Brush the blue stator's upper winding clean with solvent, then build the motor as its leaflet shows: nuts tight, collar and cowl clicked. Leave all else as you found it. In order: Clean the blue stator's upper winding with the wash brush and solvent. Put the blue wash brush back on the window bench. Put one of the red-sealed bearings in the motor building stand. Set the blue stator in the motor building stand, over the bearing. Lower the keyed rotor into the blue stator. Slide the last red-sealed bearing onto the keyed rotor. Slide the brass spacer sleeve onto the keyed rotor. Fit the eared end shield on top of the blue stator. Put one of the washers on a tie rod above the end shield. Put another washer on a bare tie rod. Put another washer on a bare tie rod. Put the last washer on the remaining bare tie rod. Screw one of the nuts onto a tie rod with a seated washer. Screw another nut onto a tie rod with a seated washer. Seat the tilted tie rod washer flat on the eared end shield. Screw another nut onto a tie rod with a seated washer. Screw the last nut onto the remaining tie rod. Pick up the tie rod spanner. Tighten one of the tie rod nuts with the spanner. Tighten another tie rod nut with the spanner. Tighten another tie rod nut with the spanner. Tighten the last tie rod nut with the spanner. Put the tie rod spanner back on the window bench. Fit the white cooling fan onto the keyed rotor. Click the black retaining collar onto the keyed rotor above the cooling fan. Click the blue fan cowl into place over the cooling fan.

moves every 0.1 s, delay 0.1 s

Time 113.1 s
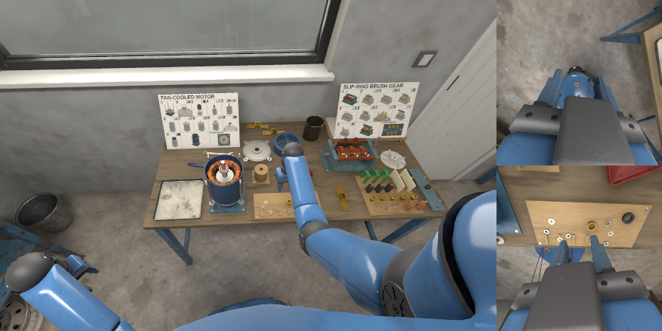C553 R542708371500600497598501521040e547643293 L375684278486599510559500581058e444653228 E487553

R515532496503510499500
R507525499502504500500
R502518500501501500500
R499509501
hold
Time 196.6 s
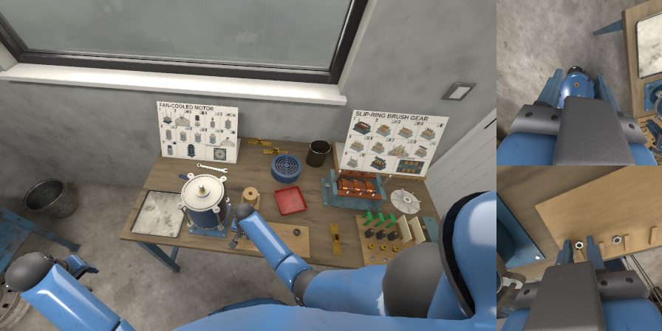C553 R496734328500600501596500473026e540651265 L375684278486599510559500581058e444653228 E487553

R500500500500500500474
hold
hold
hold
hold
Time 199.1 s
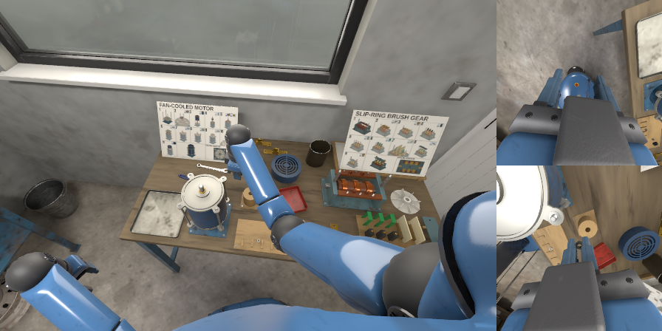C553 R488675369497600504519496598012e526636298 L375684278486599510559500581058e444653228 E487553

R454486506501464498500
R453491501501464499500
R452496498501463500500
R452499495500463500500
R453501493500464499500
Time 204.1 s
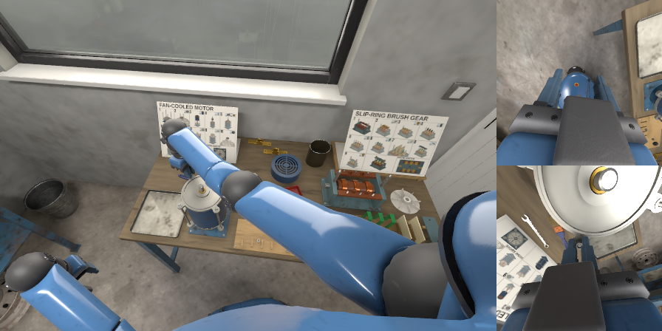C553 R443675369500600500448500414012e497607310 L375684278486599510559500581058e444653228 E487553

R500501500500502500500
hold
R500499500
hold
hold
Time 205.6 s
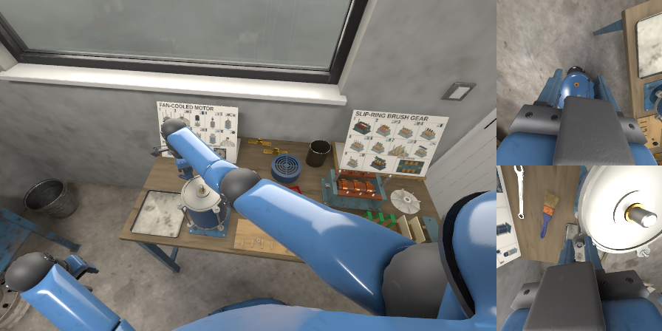C553 R443675369500600499536500407021e496606311 L375684278486599510559500581058e444653228 E487553

R500499500500443500500
R499499500500443500500
R500500500501443500500
R500499500501443500500
R500499499500443500500
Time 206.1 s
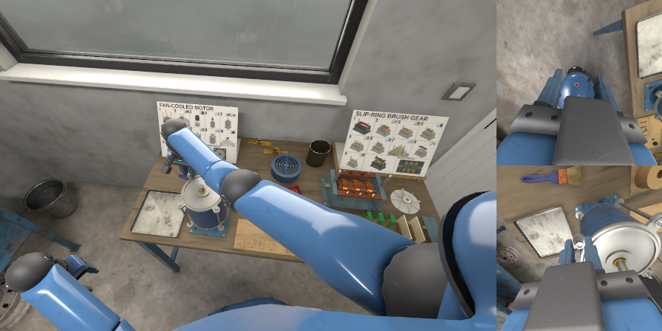C553 R443675369500600500599500489021e497607310 L375684278486599510559500581058e444653228 E487553

R500499500500443500500
R501500500500443500500
R501500500500443500500
R500500500500443500500
R500499500501443501500
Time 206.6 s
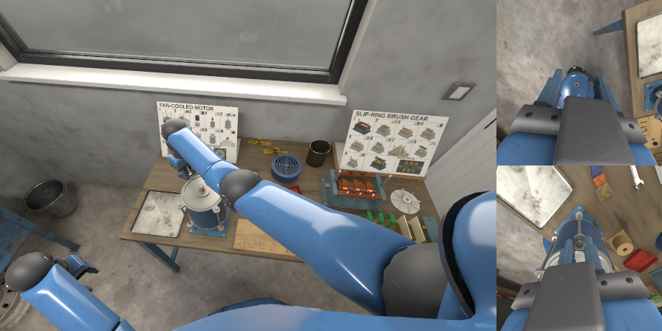C553 R443675369500600500556500583021e496606310 L375684278486599510559500581058e444653228 E487553

R500499499501443501500
R500500499500443500500
R500500500500442500500
R500500500501443500500
R500500500501443500500
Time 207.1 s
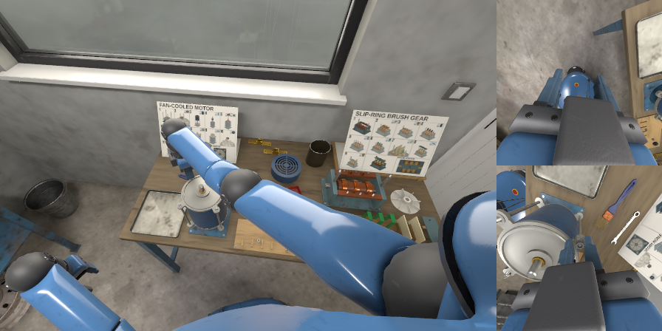C553 R443675369500600499452501588021e496606311 L375684278486599510559500581058e444653228 E487553

R500499500501443500500
R500499500500447500479
R500500500500467500500
R500499500
R501500499500498500500
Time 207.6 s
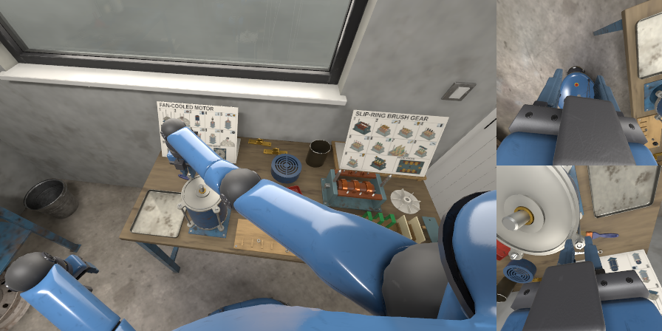C553 R443675369500600500401500514021e496606311 L375684278486599510559500581058e444653228 E487553

hold
hold
hold
R500500500
hold
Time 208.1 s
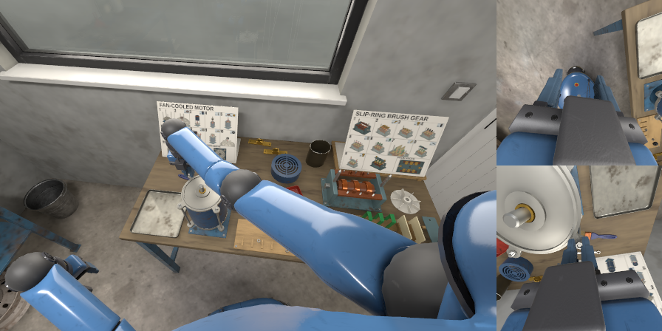C553 R443675369500600500401500512012e496606310 L375684278486599510559500581058e444653228 E487553

hold
R500500500500525500500
R500500500500549500500
R500500500500556500500
R500500500499557500500
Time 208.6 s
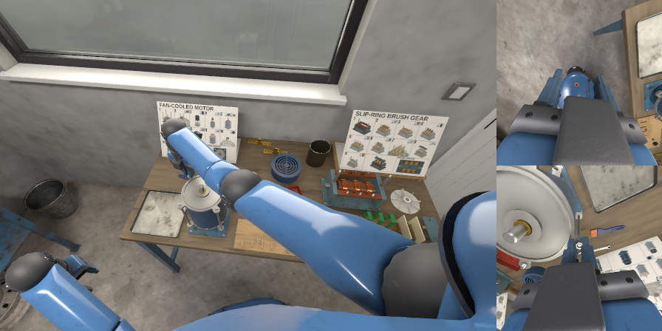C553 R443675369500600500412500547012e496606310 L375684278486599510559500581058e444653228 E487553

R501500500499557500500
R501500500500557500500
R501500500499557500500
R501500499499557500500
R501500499499557500500
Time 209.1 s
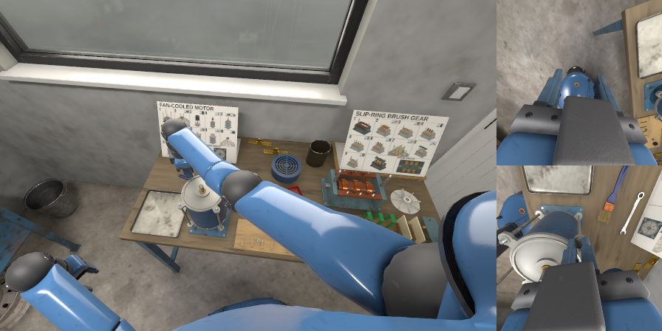C553 R443675369499600500500500600012e497607310 L375684278486599510559500581058e444653228 E487553

R501500499499557500500
R501500499499557500500
R501500499499557500500
R500500499499557500500
R500500499499557500500
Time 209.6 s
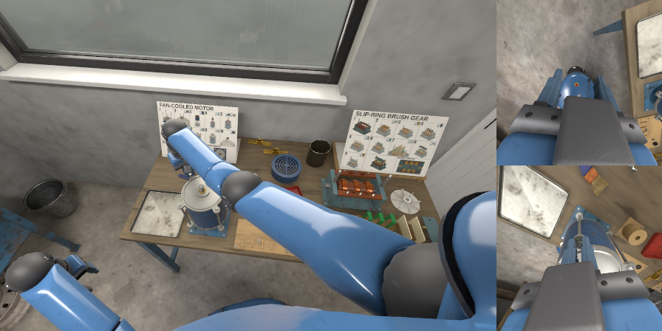C553 R443675369500600501589500546012e497607310 L375684278486599510559500581058e444653228 E487553

R500500499499557500500
R500500499499558500500
R500500499499558500500
R500500499499557500500
R500500499499557500500
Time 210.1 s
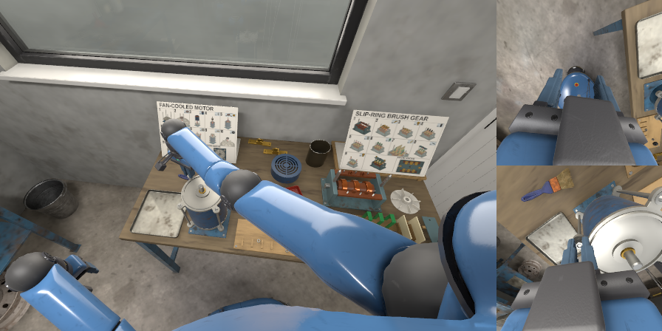C553 R443675369500600500582500442012e496606310 L375684278486599510559500581058e444653228 E487553

R500500499499557500500
R500500499499557500500
R500500499500557500500
R500500499500557500500
R500500499499553500510
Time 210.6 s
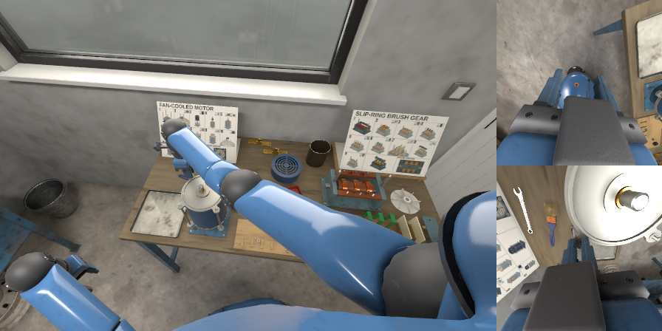C553 R443675369500600500486500401012e496606310 L375684278486599510559500581058e444653228 E487553

R500500500499533500509
R500500500500511500500
hold
R500500500500500500500
hold
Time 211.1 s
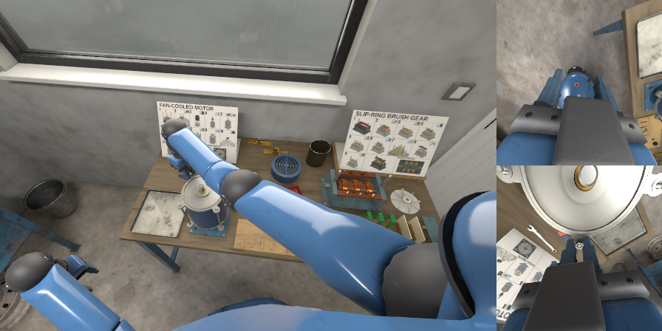C553 R443675369500600500440500420021e496606310 L375684278486599510559500581058e444653228 E487553

R500499500
hold
hold
hold
R500500500500476500500
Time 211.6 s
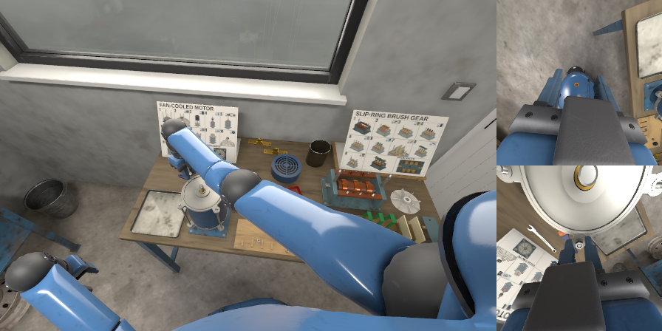C553 R443675369500600500440500420021e496606310 L375684278486599510559500581058e444653228 E487553

R500500500500452500500
R500499500500444501500
R500500500501443501500
R500500500501443500500
R500500499500442500500
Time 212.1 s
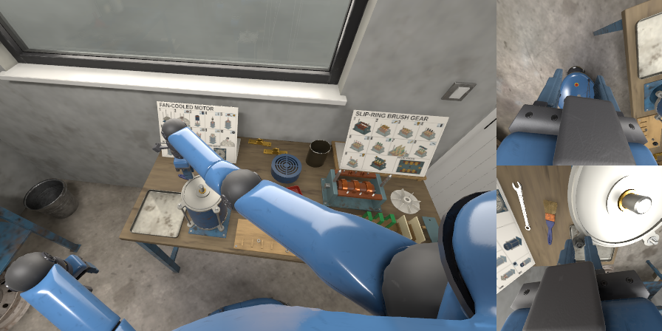C553 R443675369499600500514500401021e497607310 L375684278486599510559500581058e444653228 E487553

R500499499500442500500
R501499500501443500500
R500500500501443500500
R500500500500443500500
R500499500500443500500
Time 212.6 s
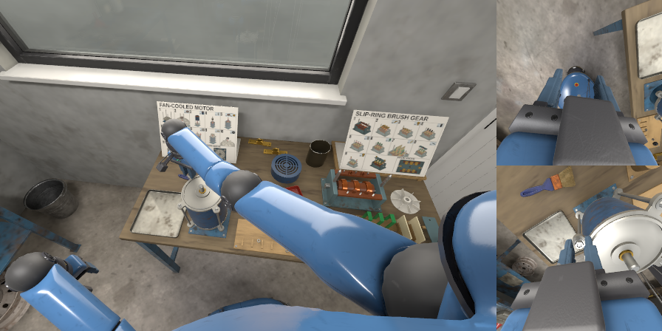C553 R443675369500600500595500468021e497607310 L375684278486599510559500581058e444653228 E487553

R500499500500443500500
R500500499500443500500
R500500500500443501500
R501500500500443501500
R501500500501443500500
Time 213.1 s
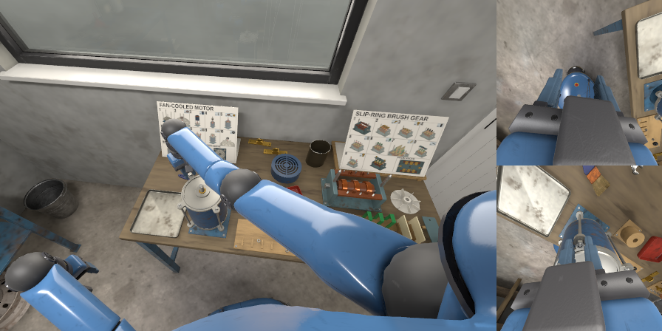C553 R443675369500600499573501569021e496606311 L375684278486599510559500581058e444653228 E487553

R500500500501443500500
R500499500501443500500
R500499500501443500500
R500500499500443500500
R500500499500443500500
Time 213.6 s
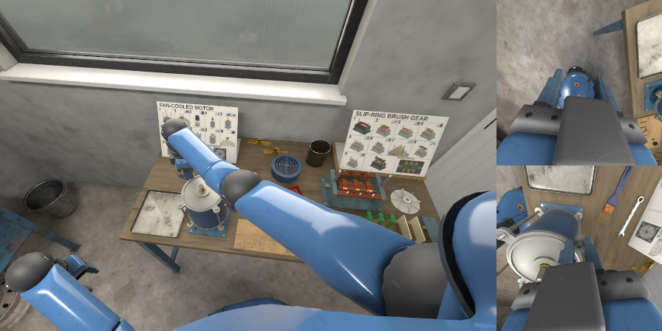C553 R443675369500600500473500596021e497606310 L375684278486599510559500581058e444653228 E487553

R500499500501443500500
R500500500501442500500
R500500500500447501479
R500500500500467501500
R501499500500489500500
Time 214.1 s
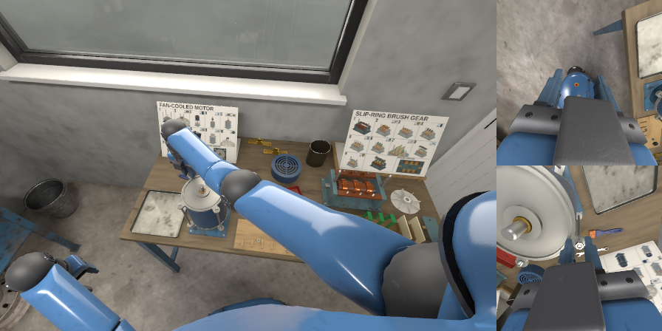C553 R443675369500600500402500522021e496606310 L375684278486599510559500581058e444653228 E487553

hold
hold
hold
R500499500500500500500
hold
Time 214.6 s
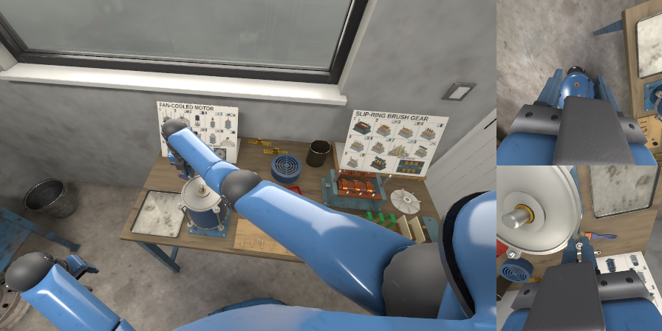C553 R443675369500600500401500513012e497607310 L375684278486599510559500581058e444653228 E487553

hold
hold
hold
hold
R500498500
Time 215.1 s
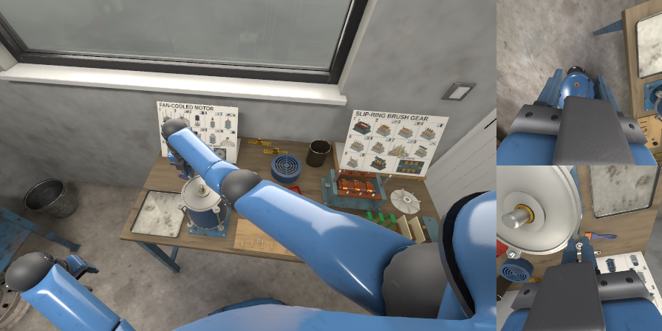C553 R443675369500600500401500512012e497606310 L375684278486599510559500581058e444653228 E487553

hold
hold
R500498500500524500500
R500498500500548500500
R500498500500556500500
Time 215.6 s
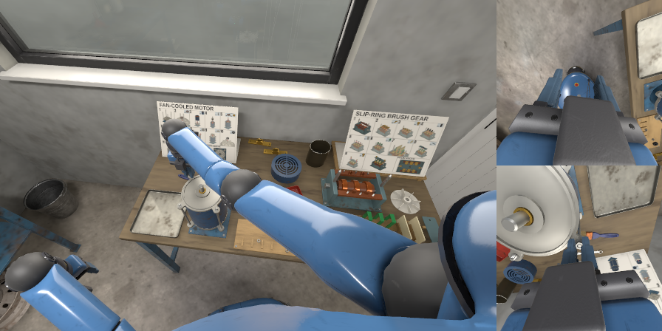C553 R443675369500600500404500527012e497606310 L375684278486599510559500581058e444653228 E487553

R500498500500557500500
R501498500499557500500
R501498499499557500500
R501498499499558499500
R501498499499557499500
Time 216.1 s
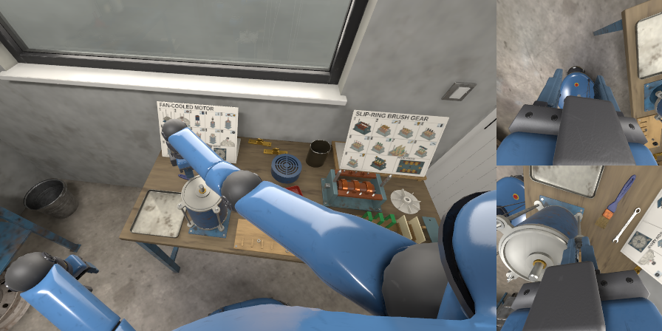C553 R443675369499600500478500598012e497607310 L375684278486599510559500581058e445653228 E487553

R501498499499557500500
R501498499499557500500
R501498499499557500500
R501498499499557500500
R501499499499557500500
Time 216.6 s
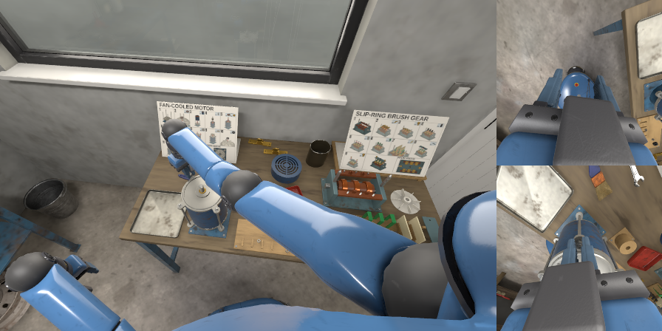C553 R443675369500600500577500564012e497607310 L375684278486599510559500581058e445653228 E487553

R500499499499557499500
R500499499499557499500
R500499499499558500500
R500499499500558500500
R500499499500557500500
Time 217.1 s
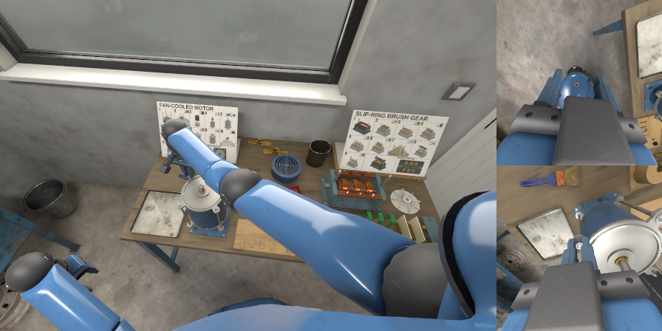C553 R443675369500600500592500462012e496606310 L375684278486599510559500581058e444653228 E487553

R500499499499557500500
R500499499499557500500
R500499499500557500500
R500499499500557500500
R500499499499557500500
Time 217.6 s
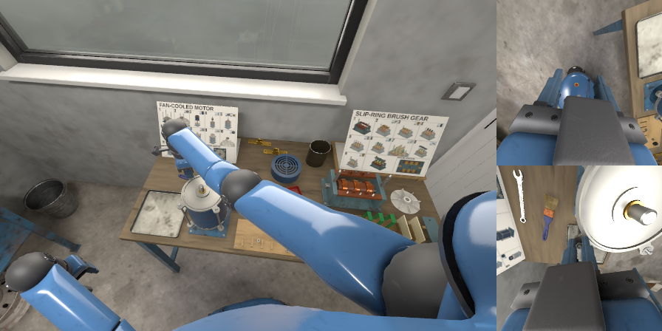C553 R443675369500600500509500400012e497607310 L375684278486599510559500581058e444653228 E487553

R500499499499553500510
R500499499500533500508
hold
hold
R500499499499500500500
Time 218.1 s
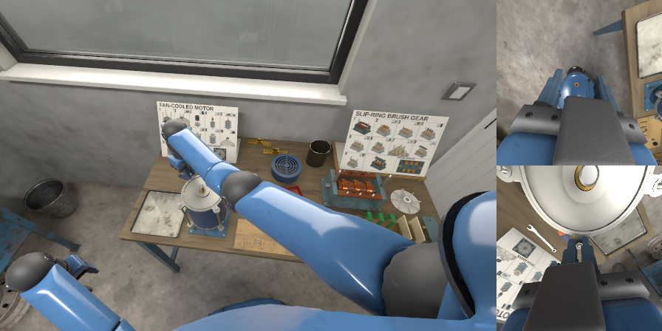C553 R443675369500600500440500420012e497607310 L375684278486599510559500581058e444653228 E487553

R500499500
R500499501500500500500
hold
hold
hold
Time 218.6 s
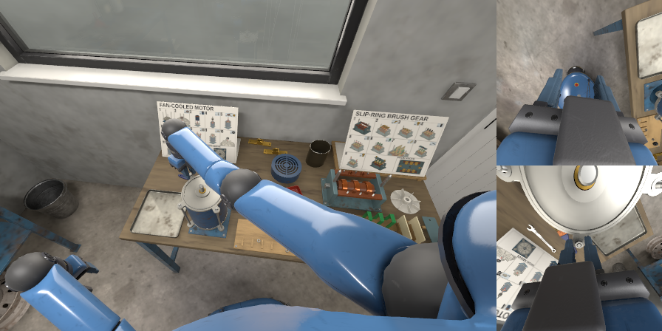C553 R443675369500600500440499420020e496606311 L375684278486599510559500581058e444653228 E487553

R501500499500476500500
R501500499501452500500
R500500500501444500500
R500500500500442500500
R500499500500442500500
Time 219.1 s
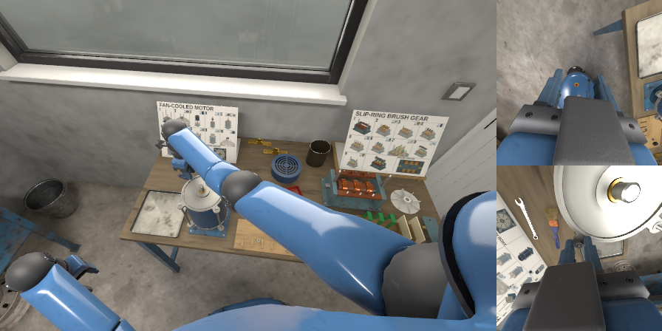C553 R443675369500600500493500400020e497607310 L375684278486599510559500581058e444653228 E487553

R500499500500443501500
R500500500500443501500
R500500500501443500500
R500499500501443500500
R500499499500443500500
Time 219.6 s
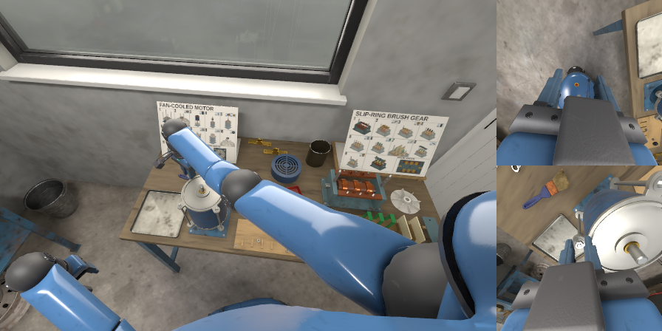C553 R443675369500600500586500448020e496606310 L375684278486599510559500581058e444653228 E487553

R501500499500443500500
R500500500501443500500
R500500500501443500500
R500499500500443500500
R501500500500443500500
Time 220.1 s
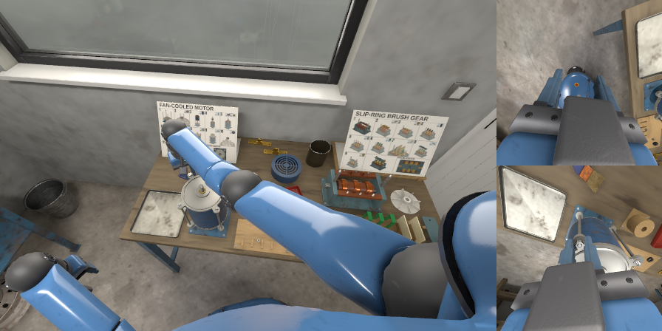C553 R443675369500600500585500552020e497607310 L375684278486599510559500581058e444653228 E487553

R500499500500443500500
R500500499500443500500
R500499500501443501500
R501500500501443501500
R500500500501443500500
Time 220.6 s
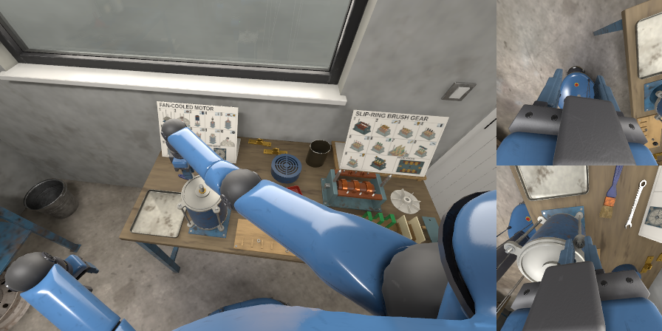C553 R443675369500600500494500600020e497607310 L375684278486599510559500581058e444653228 E487553

R500500500500443500500
R500499499500443500500
R500499500501443500500
R500500500501447500480
R500500500500467500500
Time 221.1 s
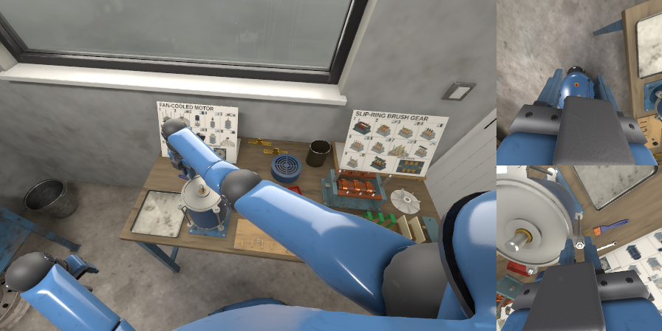C553 R443675369500600500409500541020e497606310 L375684278486599510559500581058e444653228 E487553

R500499500500488500500
hold
hold
hold
hold
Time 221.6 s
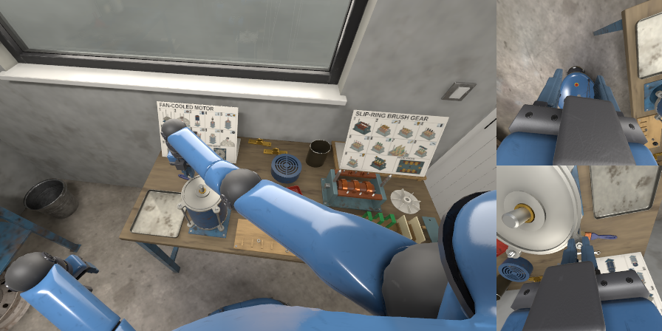C553 R443675369500600500401500511012e496606311 L375684278486599510559500581058e444653228 E487553

hold
R500499500500525500500
R500499500500549500500
R500499500500556500500
R501499500500557500500
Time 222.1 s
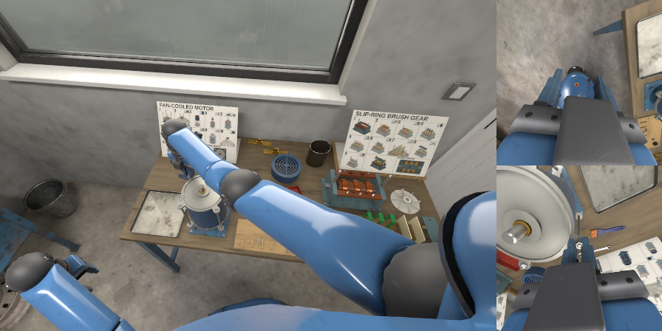C553 R443675369500600500411500547012e496606310 L375684278486599510559500581058e444653228 E487553

R501499500500557500500
R501499500499557500500
R501499499499557500500
R501499499499557499500
R501499499499558499500
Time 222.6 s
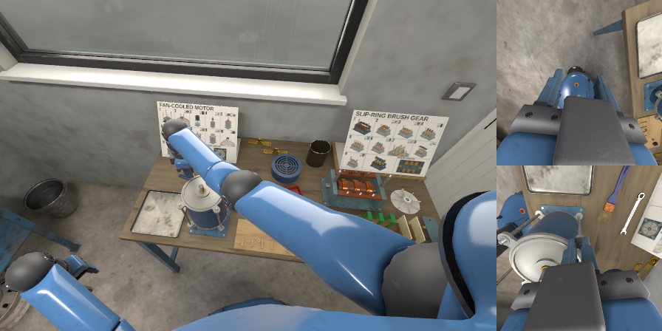C553 R443675369499600500500500600012e497607310 L375684278486599510559500581058e444653228 E487553

R501500499499558500500
R501500499499557500500
R501500499499557500500
R501500499499557500500
R501500499499557500500
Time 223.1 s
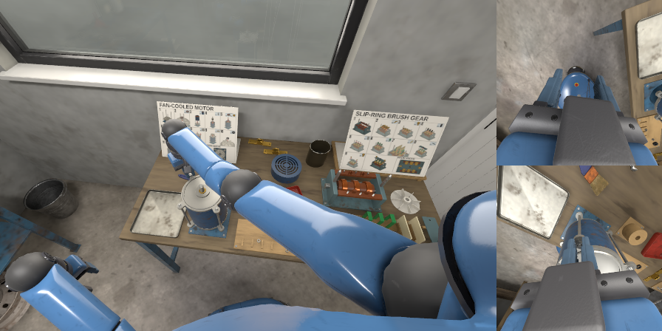C553 R443675369500600500589500546012e497606310 L375684278486599510559500581058e444653228 E487553

R500500499499557500500
R500500499499557500500
R500500499499558500500
R500500499499558500500
R500500499499557500500
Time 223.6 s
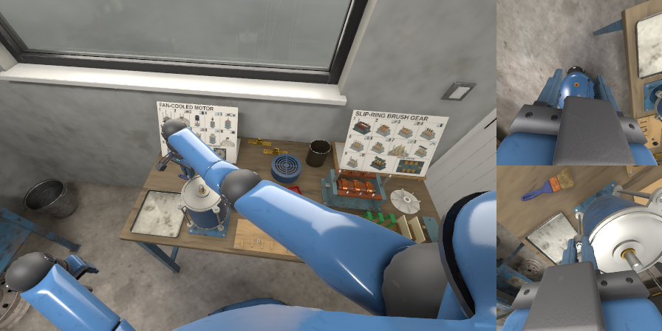C553 R443675369500600500582500442012e496606310 L375684278486599510559500581058e444653228 E487553

R500500499499557500500
R500500499499557500500
R500500499499557500500
R500500499499557500500
R500500499499553500510
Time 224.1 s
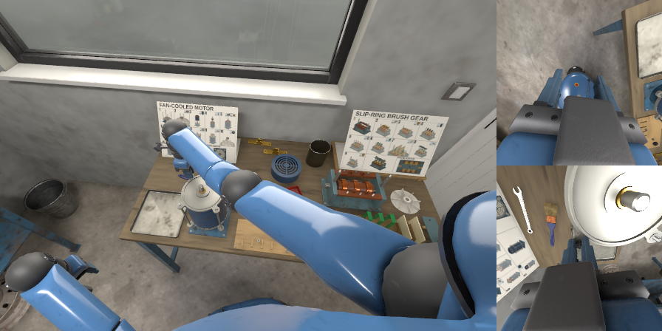C553 R443675369500600500487500401012e497607310 L375684278486599510559500581058e444653228 E487553

R500500499499533500509
R500500499500512500500
hold
R500499500
hold
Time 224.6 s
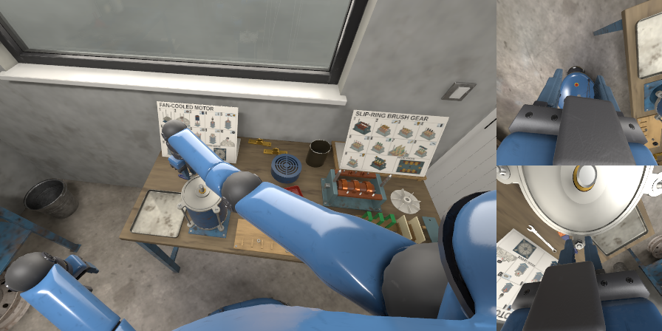C553 R443675369500600500439500421021e497608310 L375684278486599510559500581058e444653228 E487553

hold
hold
hold
R500500500500476500500
R500500500500451500500
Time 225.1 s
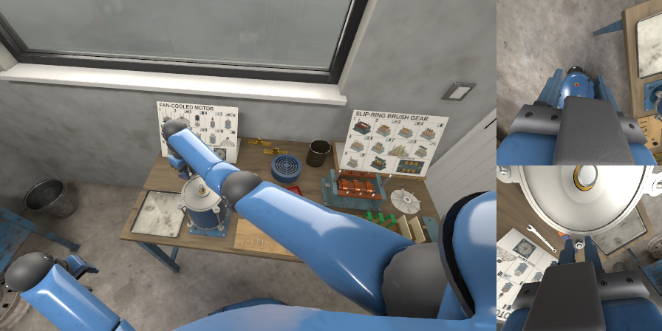C553 R443675369499600500439500420021e497607310 L375684278486599510559500581058e444653228 E487553

R500499500500443500500
R500499500500443500500
R500499500501443500500
R501500500501443500500
R501500499500443500500
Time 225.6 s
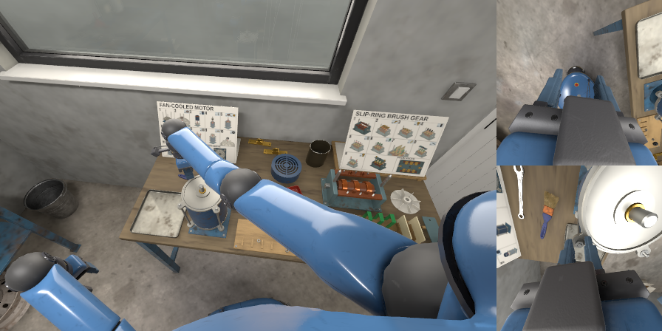C553 R443675369500600500536500407021e496606310 L375684278486599510559500581058e444653228 E487553

R500499500500443500500
R500499500500443501500
R500500500500443501500
R500500500501443500500
R500499500501443500500
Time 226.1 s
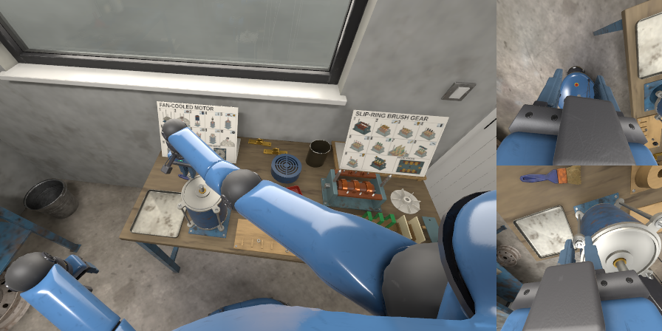C553 R443675369500600499599500489021e497606311 L375684278486599510559500581058e444653228 E487553

R500499499500443500500
R500500499500443500500
R500500500501443500500
R500500500501443500500
R500499500500443500500
